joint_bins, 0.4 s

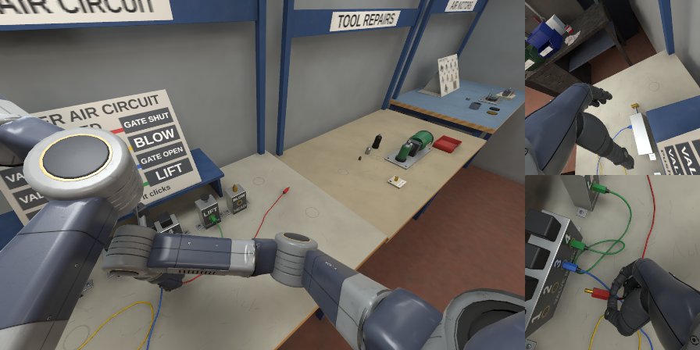R joints -19 59 -60 77 35 -104 161, 430 177 68, 16 61 -78, 25 -79 -57, 0, tips 17 37 106, 20 52 108, 7 45 62, -10 43 56, -22 42 51. L joints -13 109 76 58 47 98 -111, 488 450 333, 6 -1 -100, 58 -81 5, 96, tips 15 12 123, 21 -106 124, 4 -106 125, -13 -107 122, -28 -104 102. Torso joints 589. Base. Camera 117 -20 602, 75 -20 -63, -25 -97 0

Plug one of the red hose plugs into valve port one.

93 133 136 84 126 159 145 0 128 124 131 127 131 131 128 128 130 128 128 129 128 128 129 128 128 128 128 128 128 128 255 128 128 128 128 128 128 128 128 128 128 128 128 128 128 128 128 128 128 128
